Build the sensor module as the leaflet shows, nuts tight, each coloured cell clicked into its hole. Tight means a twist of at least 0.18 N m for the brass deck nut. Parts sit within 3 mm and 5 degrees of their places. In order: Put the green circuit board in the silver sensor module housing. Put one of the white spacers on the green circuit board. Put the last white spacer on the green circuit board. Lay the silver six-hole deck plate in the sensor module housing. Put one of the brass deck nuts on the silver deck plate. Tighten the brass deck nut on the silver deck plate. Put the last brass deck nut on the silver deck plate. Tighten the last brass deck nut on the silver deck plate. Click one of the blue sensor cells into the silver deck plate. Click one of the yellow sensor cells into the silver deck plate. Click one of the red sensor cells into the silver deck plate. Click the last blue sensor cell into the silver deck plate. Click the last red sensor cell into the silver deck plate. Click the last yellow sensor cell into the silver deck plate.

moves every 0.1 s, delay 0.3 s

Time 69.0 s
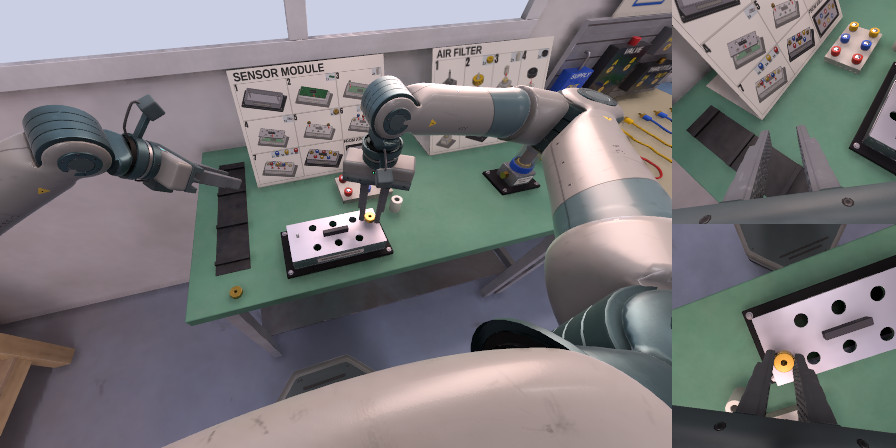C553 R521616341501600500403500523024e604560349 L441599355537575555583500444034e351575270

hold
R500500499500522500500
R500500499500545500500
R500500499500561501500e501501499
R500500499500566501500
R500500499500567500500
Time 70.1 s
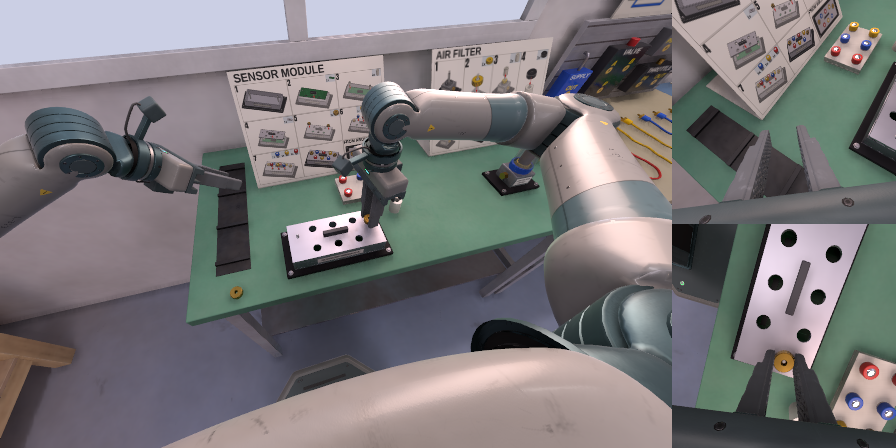C553 R521618341500600500467500595024e604562349 L441599355537575555583500444034e351575270

R500500498500567501500e501500499
R500500498500567501500
R500500498500567500500
R500500498500567500500
R500500498500567500500
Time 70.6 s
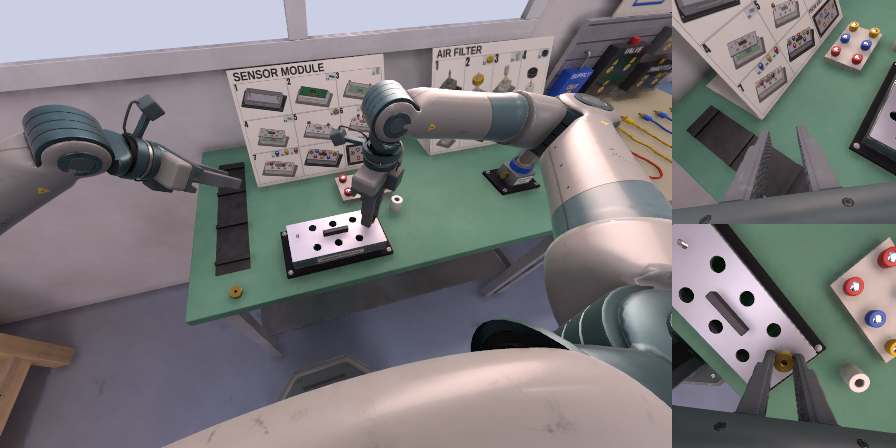C553 R521617341500600500570500571024e605562349 L441599355537575555583500444034e351575270

R500500499500567500500e498500501
R499500499500566500500
R499500499500566500500
R499500499500567500500
R499500499500564501500
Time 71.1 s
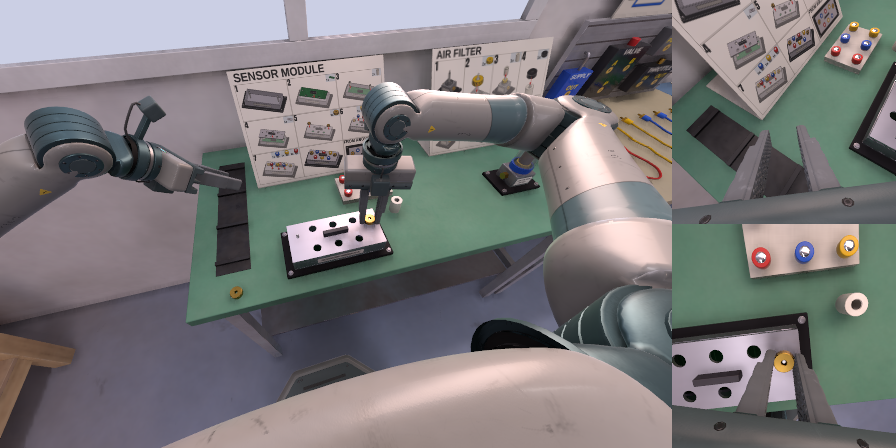C553 R521617341500600500598500479024e604562349 L441599355537575555583500444034e351575270

R499500499500545501500
hold
R500500499500507500500
hold
hold
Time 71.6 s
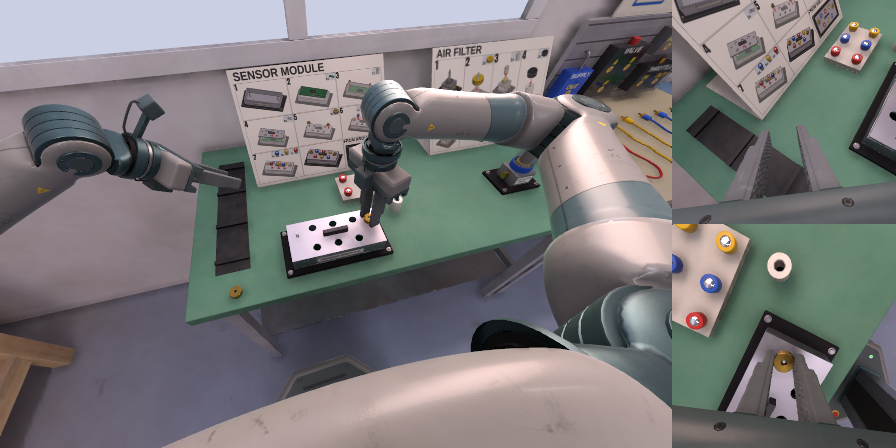C553 R521617341500600500551500414024e604562349 L441598355537575555583500444034e351575270

R499500499500500500514
R499500499500500500508
R500500499500496500500
R501499499500478500500e500496500
R501499499500457500500
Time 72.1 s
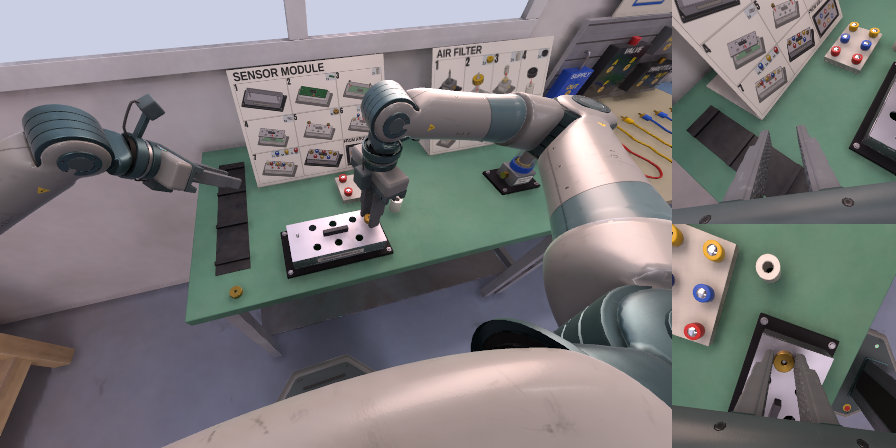C553 R521617341500600500545500411038e604563349 L441598355537575555583500444034e351575270

R500498499500442500500
R500499499500436500500
R500499499500435500500
R501499499500435500500e501498500
R501499499500435500500
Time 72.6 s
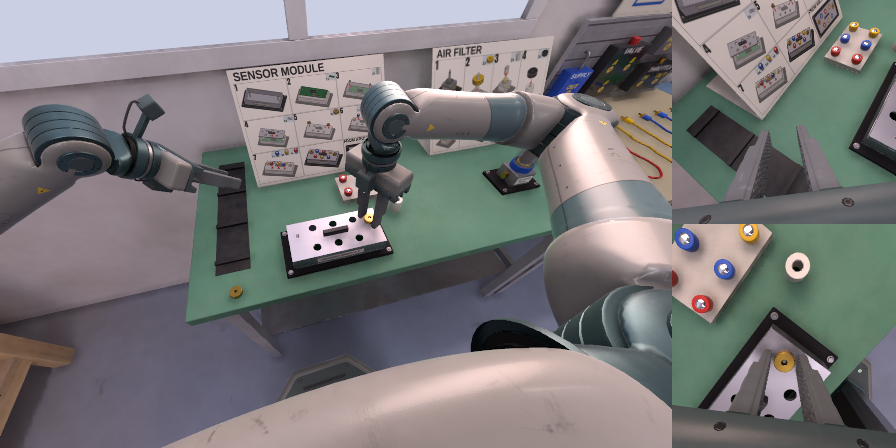C553 R521617341500600500576500435032e604562349 L441598355537575555583500444034e351575270

R501499499500435500500
R501499499500435500500
R501499499500435500500
R501499499500434500500e501499499
R500499499500434500500
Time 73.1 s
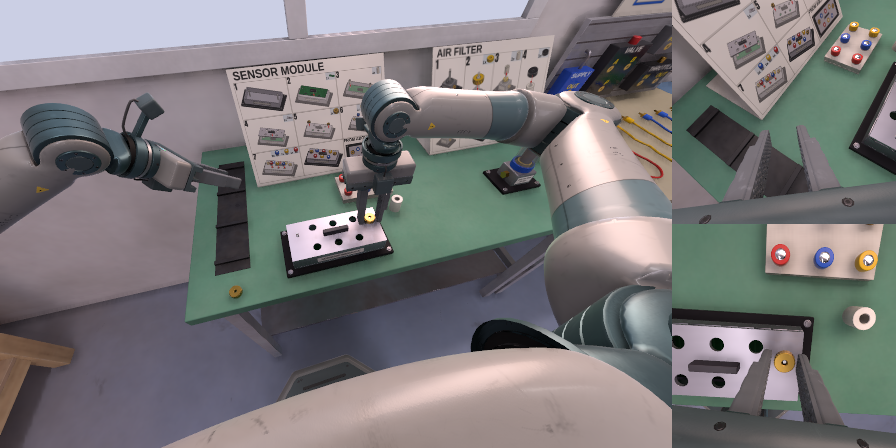C553 R521617341500600500596500527032e604561349 L441598355537575555583500444034e351575270

R500499499500435500500
R500500499500435500500
R500499500500435500500e501499500
R500499500500434500500
R500498500500435500500
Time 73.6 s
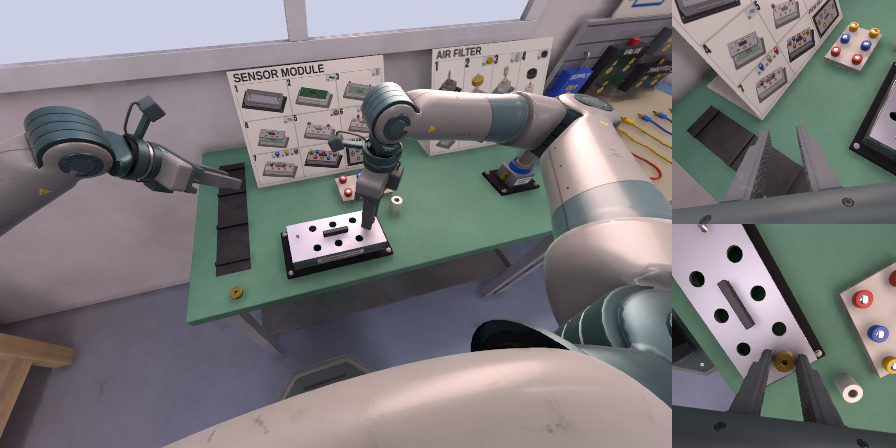C553 R521618341500600500521500598032e604562349 L441599355537575555583500444034e351575270

R500499499500435499500
R500499499500435499500
R500499499500434500500e500498500
R500499499500434500500
R501499499500435500500
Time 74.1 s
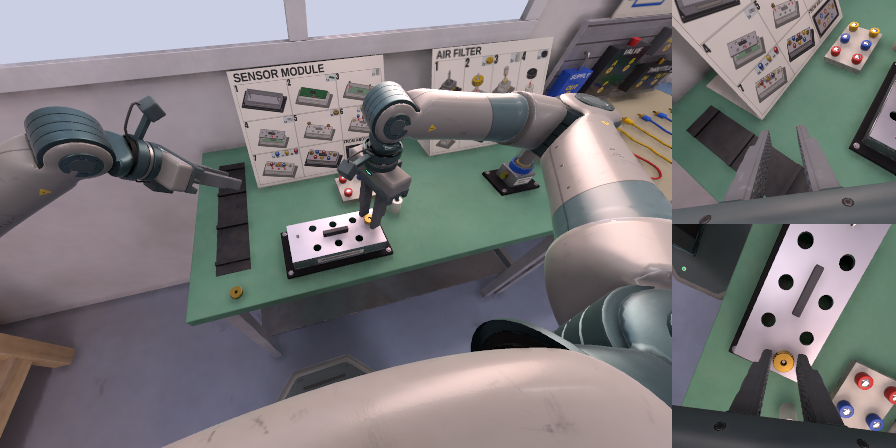C553 R521618341500600500438500579032e605562349 L441599355537575555583500444034e351575270

R500499499500435500500
R500499499500435500500
R500499499500435499500e497498502
R500499499500438499500
R500499499500456500500
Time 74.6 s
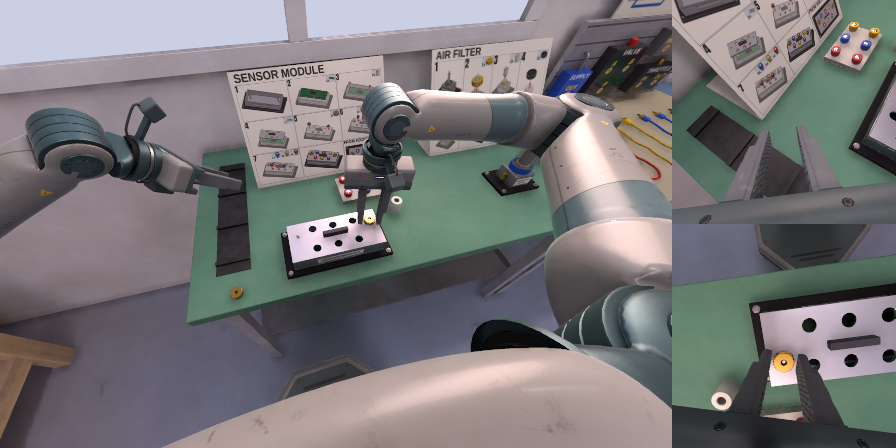C553 R521618341500600500402500482032e605562349 L441599355537575555583500444034e351575270

R500498499500477500500
hold
R500499499500499500468
hold
hold
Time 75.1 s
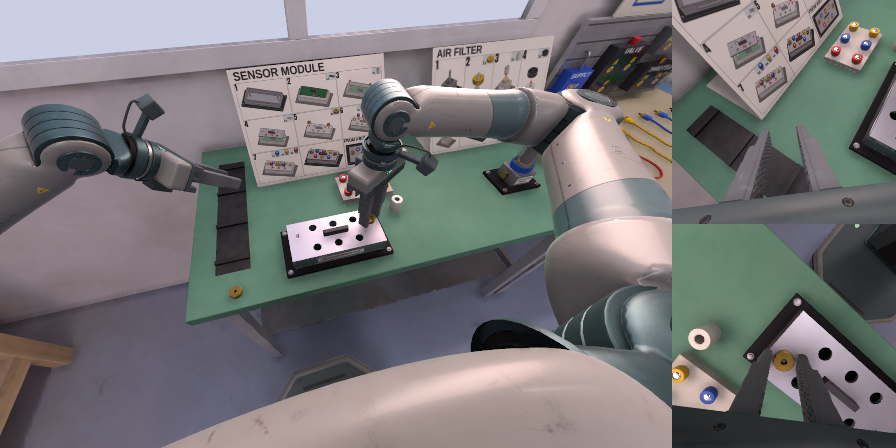C553 R521617341500600500435500424032e604560349 L441598355537575555583499444034e351575270

hold
R500499499501504500500
R500499499501522500500
R500500499500542500500
R500500499500558500500e501501500
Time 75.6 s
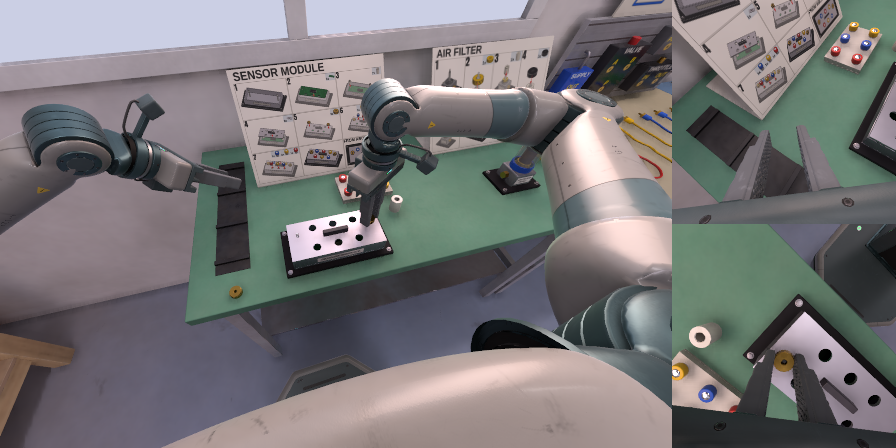C553 R521617341500600500434500425024e604560349 L441598355537575555583500444034e351575270

R500499499500563500500
R500500499500565500500
R500500499500565500500
R500499499501566500500e502501500
R500499499501566500500
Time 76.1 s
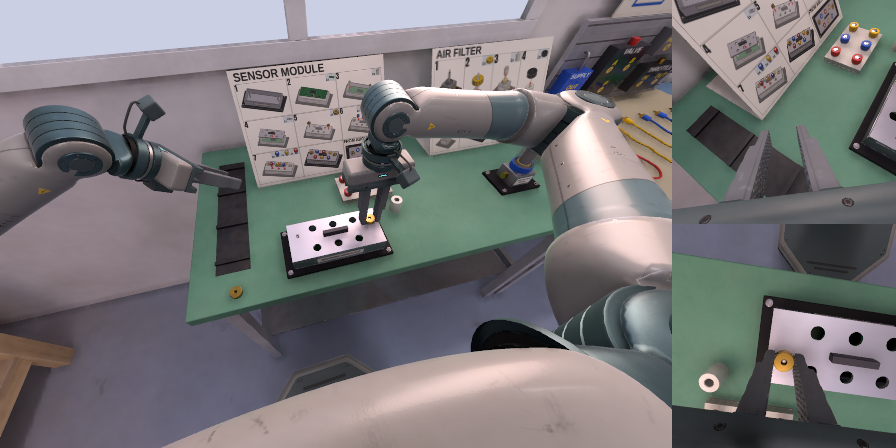C553 R521617341500600500400500493024e604561349 L441599355537575555583500444034e351575270

R500499499501565500500
R500500499500565501500e500499500
R500500499500565501500
R500500499500566501500
R500500498501566501500
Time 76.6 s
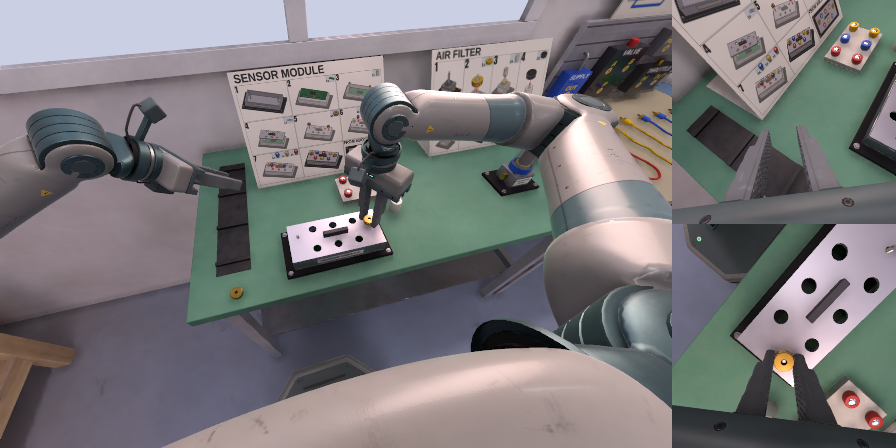C553 R521618341501600500439500579024e604562349 L441599355537575555583500444034e351575270

R500499498501565500500
R500499498501565500500
R500499498500565500500
R500499499500566500500e499499500
R500500499500565500500
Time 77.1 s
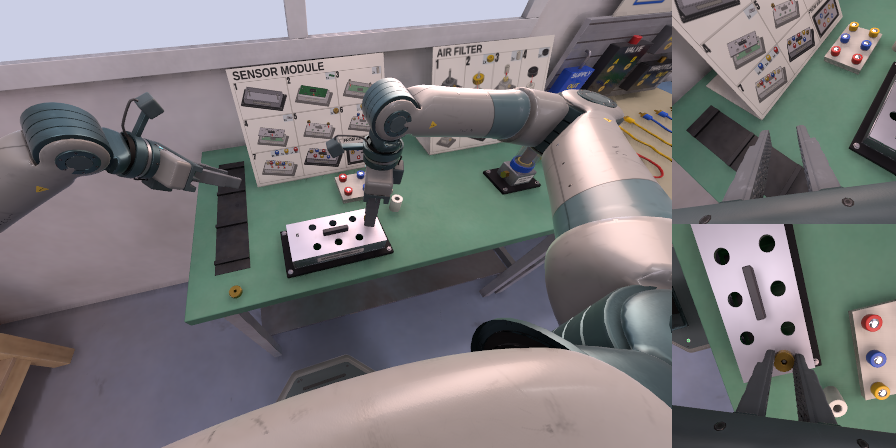C553 R521616341500600500522500597024e604560349 L441598355537575555583500444034e351574270

R500499499501565500500
R499499499501565500500
R499499499501566500500
R499499499500566500500e498500501
R499499499500566501500
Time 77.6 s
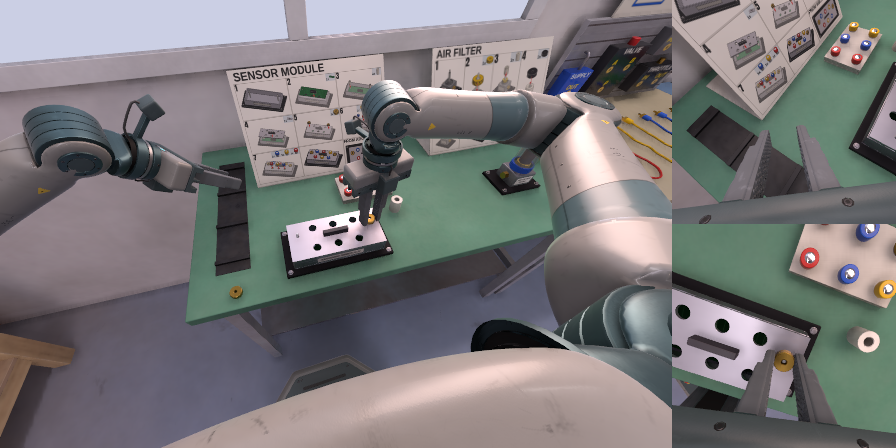C553 R521617341500600500596500527024e604562349 L441599355537575555583500444034e351575270

R499499499500565501500
R500499499500565500500
R500499499500562500500
R500499499500544500500
hold
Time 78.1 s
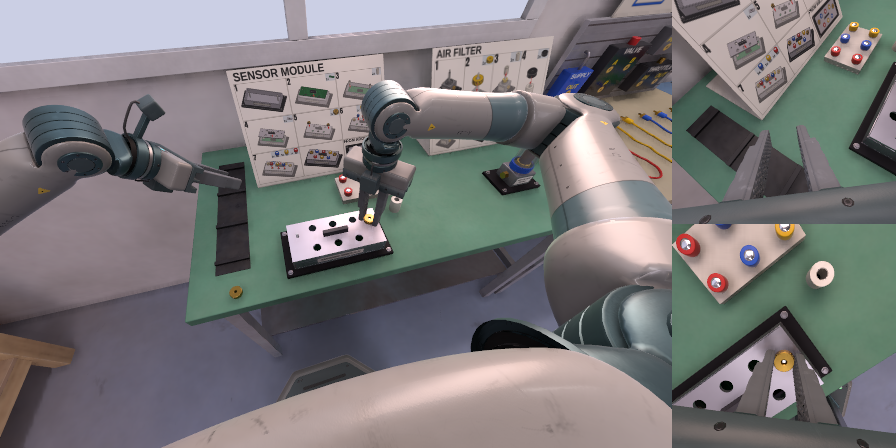C553 R521617341500600500582500442024e604562349 L441599355537575555583500444034e351575270

hold
hold
hold
R500499499501500500514
R500499499501500500508
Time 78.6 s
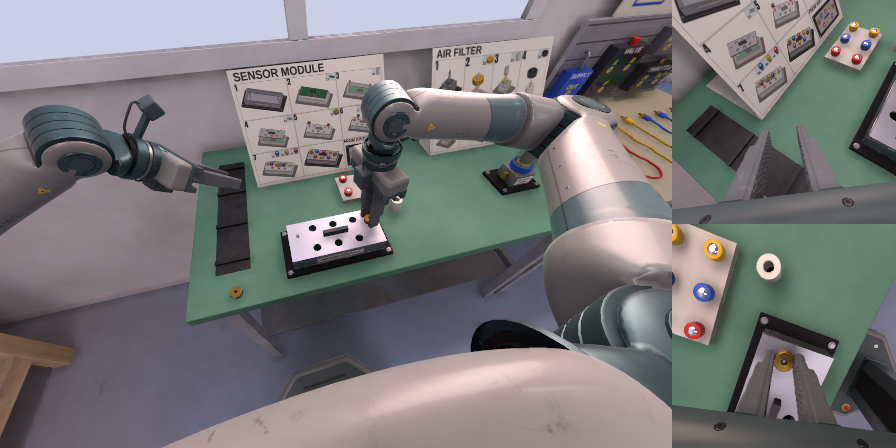C553 R521617341500600500545500411024e604563349 L441599355537575555583500444034e351575270

hold
hold
R500500499500497500500
R500500499500479500500e501498500
R500499499500459500500
R501499499500444500500
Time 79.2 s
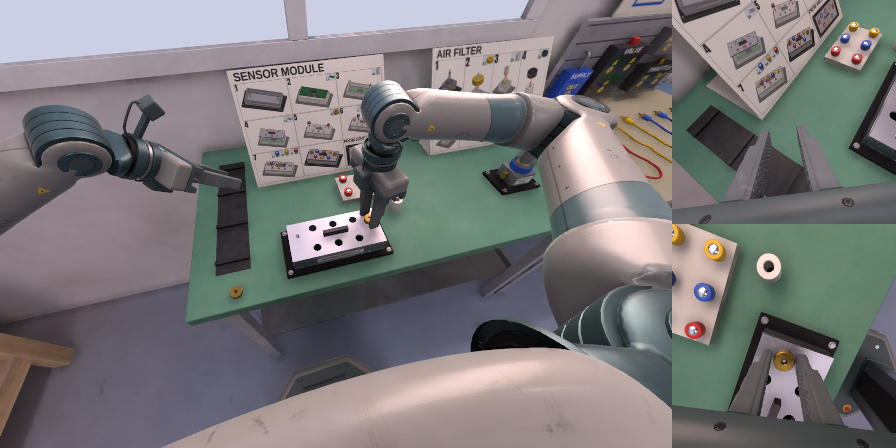C553 R521617341500600501545501411032e604563349 L441599355537575555583500444034e351575270

R501499499500438500500
R501499499500437500500
R500499499500436500500e500498500
R500499499500436499500
R501499499500436499500
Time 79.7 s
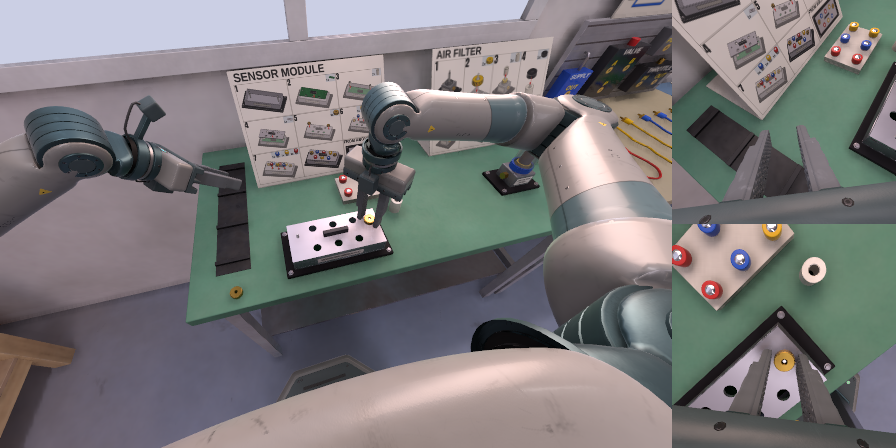C553 R521618341500600500591500458032e604563349 L441599355537575555583500444034e351575270

R501499499500437500500
R501500499500437500500
R501500499500437500500
R500499499500436500500e499497501
R500499499500436500500
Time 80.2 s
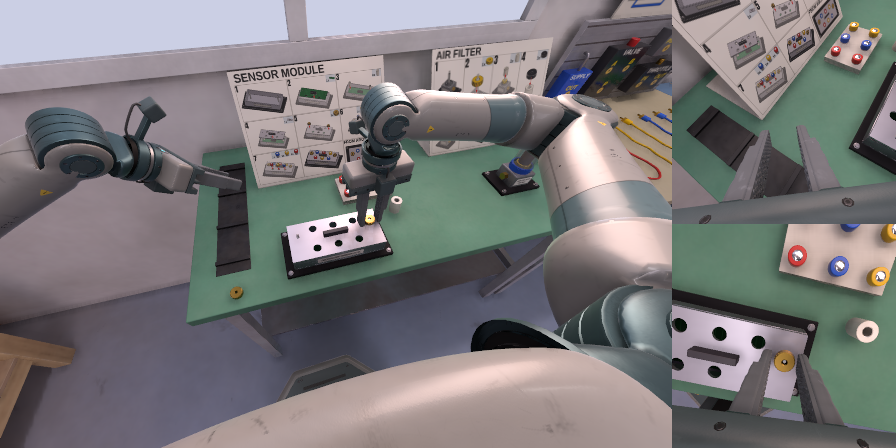C553 R521618341500600500591499542032e604562349 L441599355537575555583500444034e351575270

R500499499500437500500
R500499499500437500500
R500499500500437500500
R501499500500436500500e501499499
R501499499500436499500
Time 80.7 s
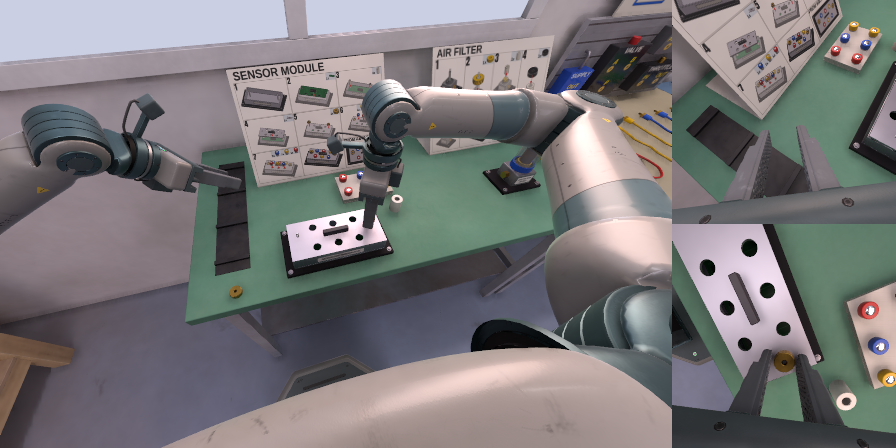C553 R521617341500600501509499600032e605561349 L441598355537575555583499444034e351575270

R500499499500436499500
R500500499500437500500
R500500500500437500500
R500499499500437500500e500499500
R500499499500436499500
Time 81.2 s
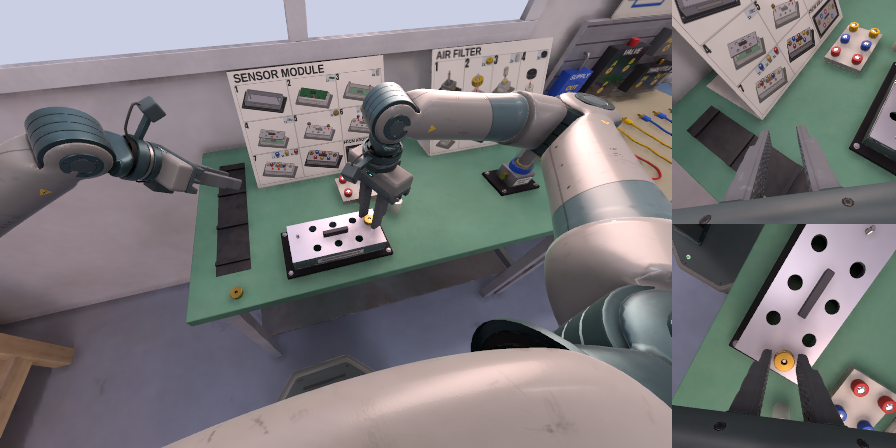C553 R521618341500600501430500572032e604562349 L441599355537575555583500444034e351575270

R500499499500440499500
R500499499500458500500
R500499499500478500500
hold
R500499499500498500468
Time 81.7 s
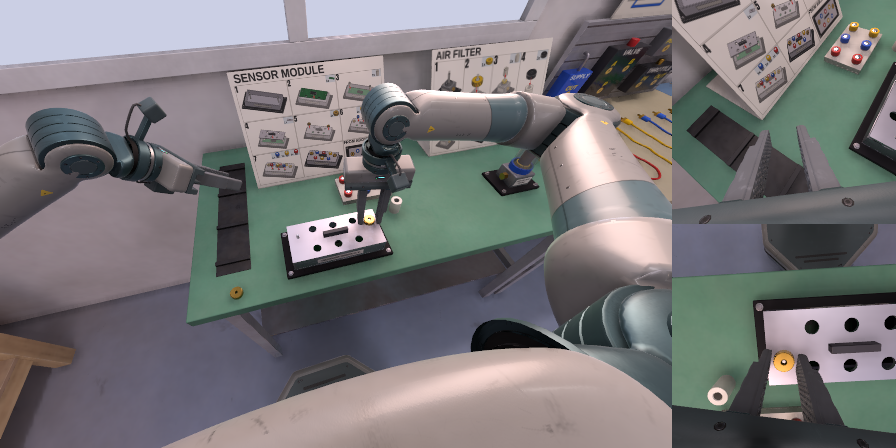C553 R521618341500600500402500478032e604562349 L441600355537575555583500444034e351575270

R500499499500500500500
hold
hold
R500499499500504500500
R500500499500522500500
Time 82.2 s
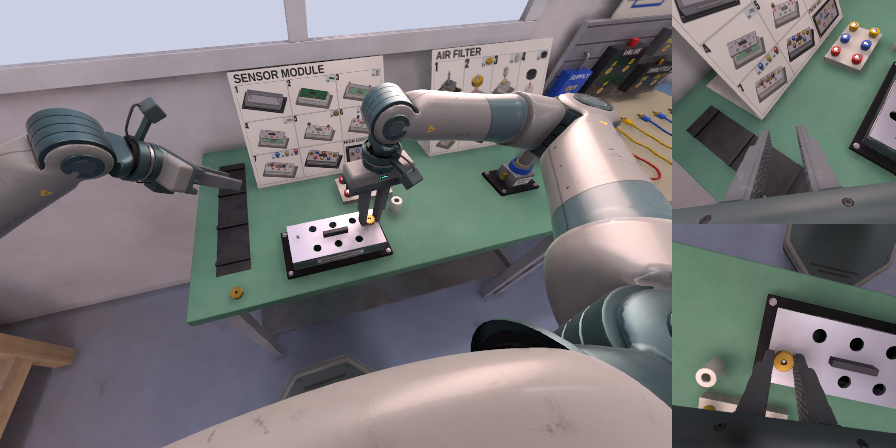C553 R521618341500600500406500467025e604562349 L441600355537575555583500444034e351575270

R500500499500542500500e499499501
R500500499500556500500
R500500499500562500500
R500500499500563500500
R500500499500564501500
R500500499501564501500e502501499
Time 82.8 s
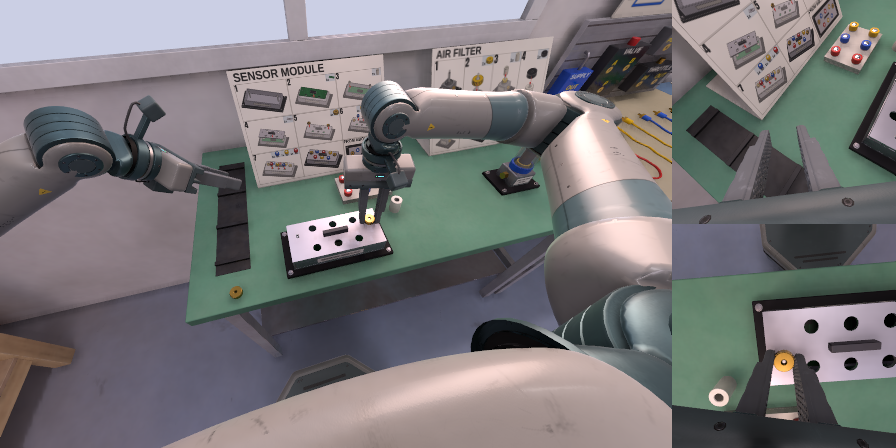C553 R521617341500600500401500514025e604560349 L441598355537575555583499444034e351575270

R500500499501564500500
R500500499501563500500
R500500499500563500500
R500500499500564501500e501501499
R500500498501564501500
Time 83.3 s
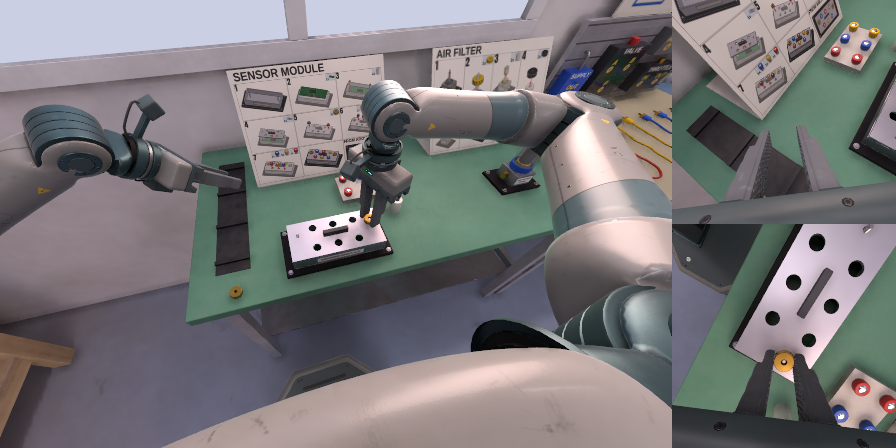C553 R521617341501600500455500589025e604561349 L441599355537575555583500444034e351575270

R500500498501564501500
R500500499501563500500
R500499499500563500500e498499501
R500499499500564500500
R500499499500564500500
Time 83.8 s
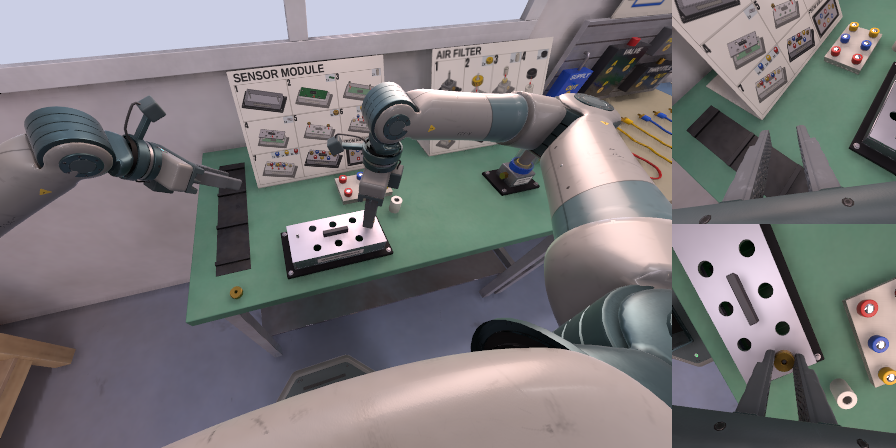C553 R521618341500600500547500588025e604562349 L441599355537575555583500444034e351575270

R500499499500564500500
R499499499500563500500
R499499499501563500500
R499500499501564500500e498500501
R499500499501564500500
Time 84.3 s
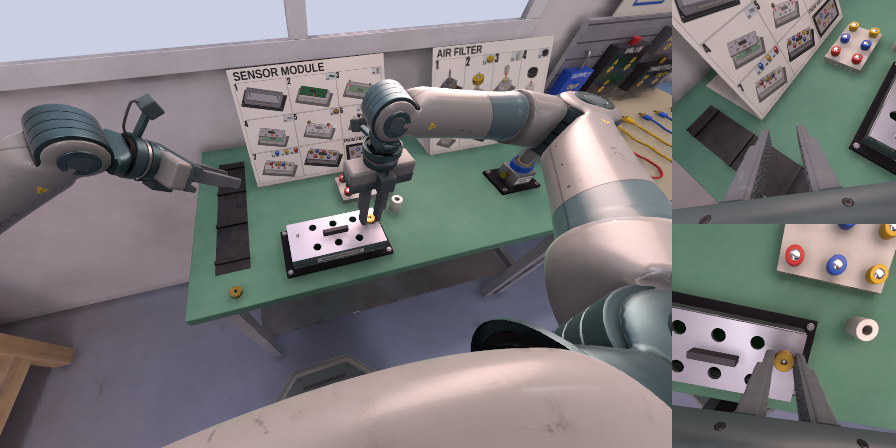C553 R521617341500600500597500522025e604561349 L441598355537575555583499444034e351575270

R500499499500564501500
R500499499500560501500
R500499499500542501500
R500499499500522500500
hold
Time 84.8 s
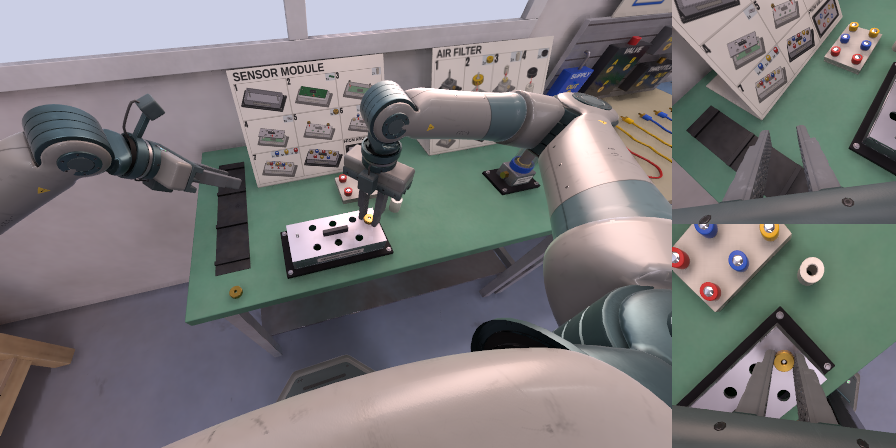C553 R521617341500600500568500427025e604562349 L441598355537575555583500444034e351575270

hold
hold
R500499499500500500515
R500499499500500500507
hold
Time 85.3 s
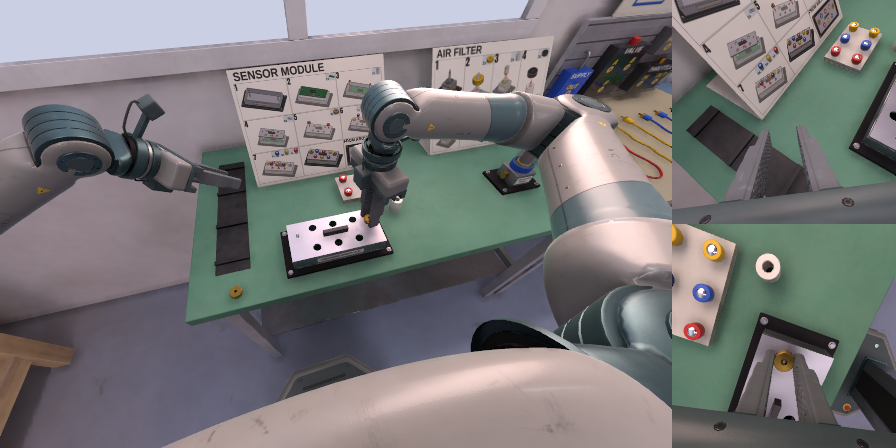C553 R521617341500600500545500411025e604562349 L441598355537575555583500444034e351575270

hold
R500500499500497500500
R500500499500478500500
R500499499500457500500e501499500
R500499499500442500500
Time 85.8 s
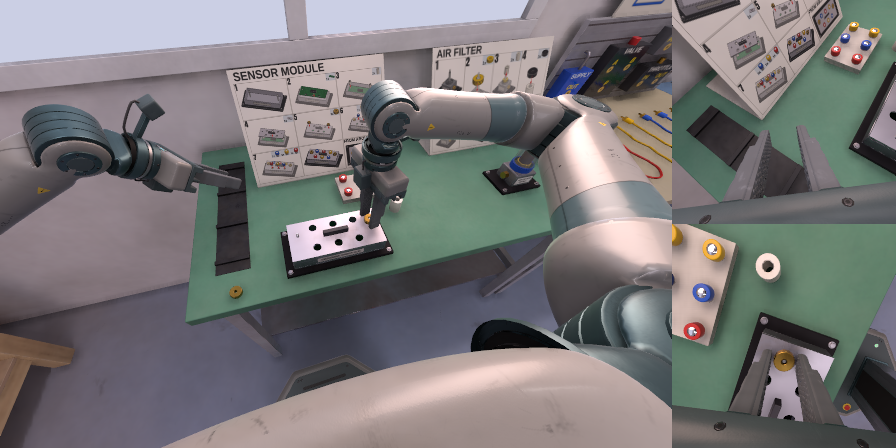C553 R521617341500600500545500411032e604562349 L441598355537575555583500444034e351575270

R501499499500437500500
R501500498500435500500
R501499499500435500500e502499500
R501499499500434500500
R501499499500435500500
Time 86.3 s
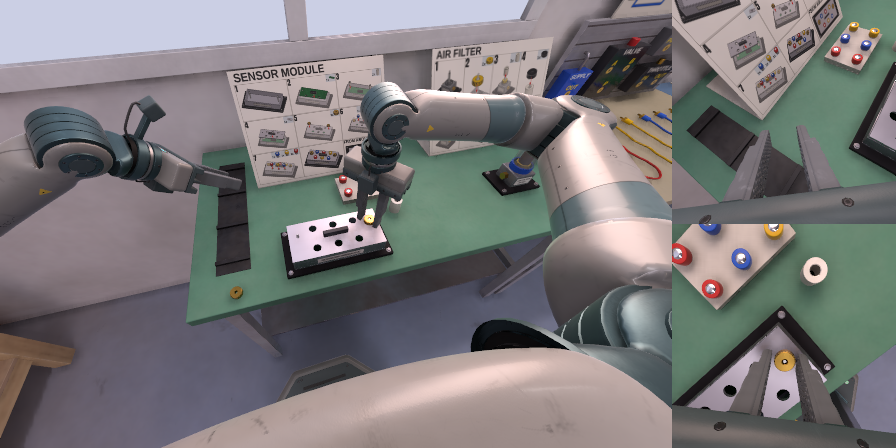C553 R521618341500600500591500460032e604563349 L441599355537575555583500444034e351575270

R500499499500435500500e502499500
R500499499500435500500
R500499499500434500500
R501500499500434500500
R501499499500435500500e501498500
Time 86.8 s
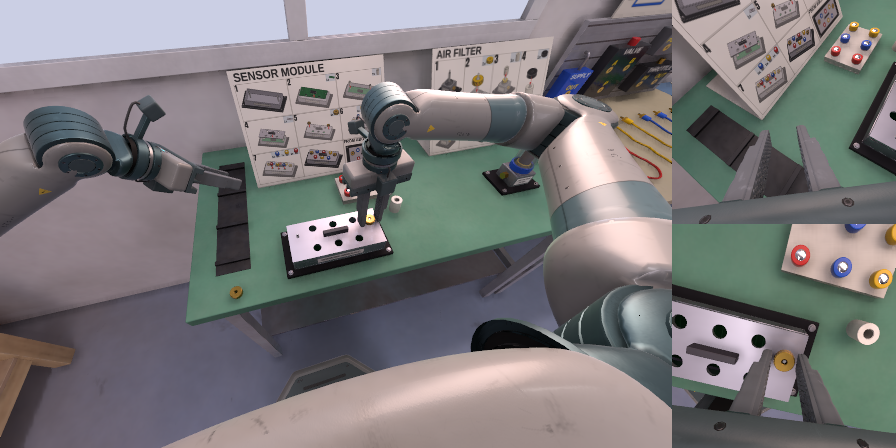C553 R521618341500600500589500545032e604562349 L441599355537575555583500444034e351575270

R501499500500435500500
R500499500500435500500
R500499499500435500500
R500499499500435500500
R500499499500434500500e501499500
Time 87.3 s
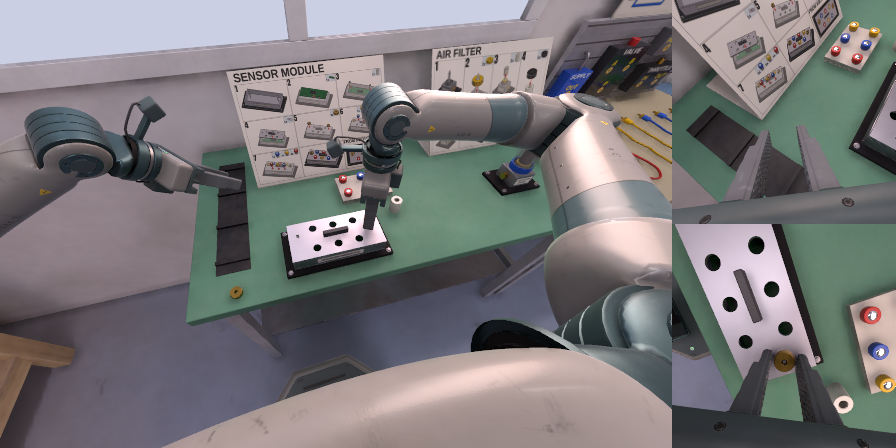C553 R521618341500600500502499600032e605561349 L441599355537575555583500444034e351575270

R500500499500434500500
R500500500500435499500
R500499499500435499500
R500499499500435499500e500499501
R500499499500435500500
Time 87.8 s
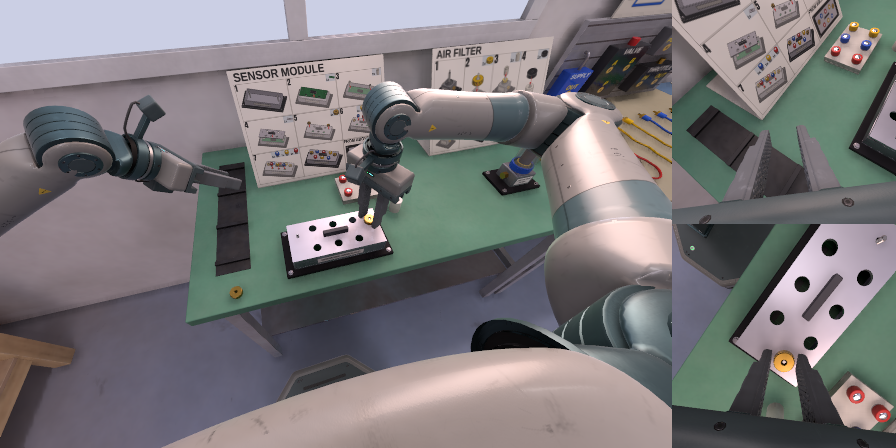C553 R521618341500600500418500557032e605561349 L441599355537575555583500444034e351575270

R500499499500435500500
R500499499500434500500
R500499499500438500500
R500499499500456500500e500498500
hold
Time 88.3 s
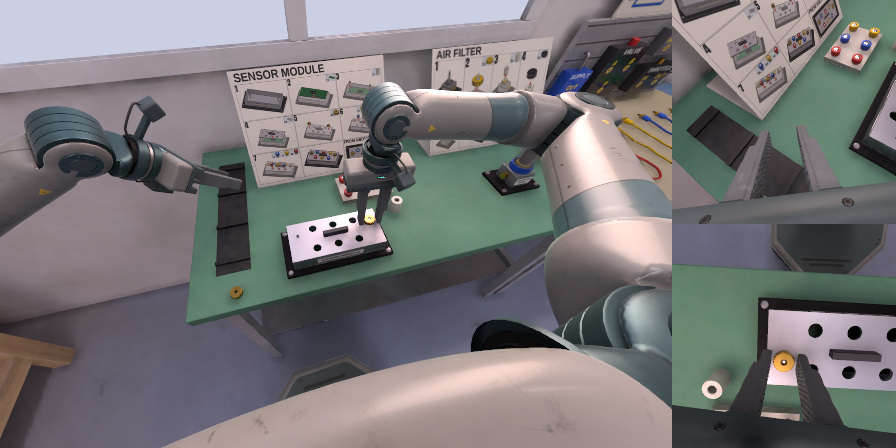C553 R521618341500600500407500464032e605561349 L441599355537575555583500444034e351575270

hold
R500500499500499500468
hold
hold
hold
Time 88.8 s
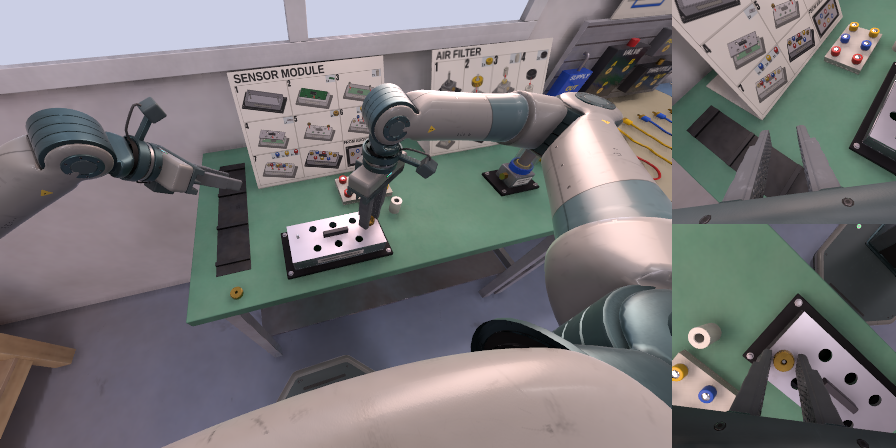C553 R521618341500600500434500425032e605561349 L441600355537575555583500444034e351575270

R500499499500503500500
R500499499500522500500
R500500499500543500500
R500500499500558500500
R500499499500563500500e498499501
R500500499500565500500
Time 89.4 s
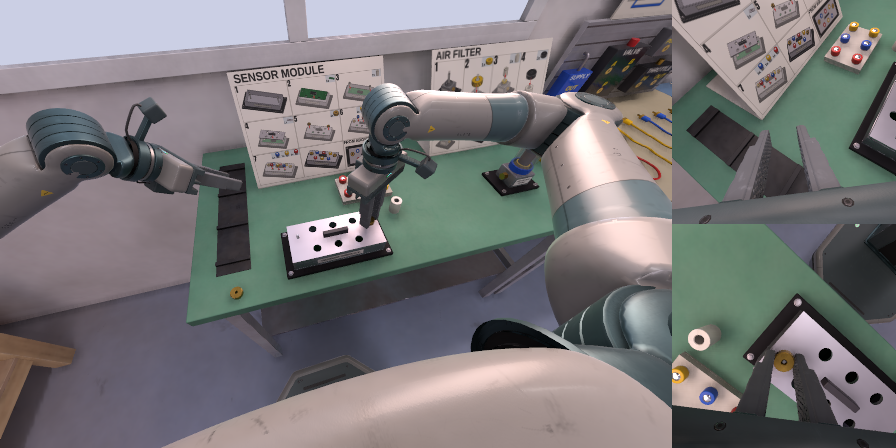C553 R521618341500600500425500434025e605562349 L441600355537575555583500444034e351575270

R500500499500565500500
R500499499500565500500
R500499499500565500500
R500499499500566500500
R500499499500566500500e501501500
